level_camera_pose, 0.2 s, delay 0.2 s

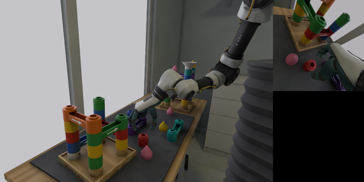R 37 319 592, 0 100 0, -100 0 -2, 56, tips 15 11 124, 24 82 126, 7 83 125, -10 40 66, -21 39 60. Base. Camera 410, 1 27 96, 100 -2 0
R509580398500600500400500498056t500500500i500500500m500500500r500500500l500500500 B500500500

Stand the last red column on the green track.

R509588398500600500400500498056i500501500l501500499
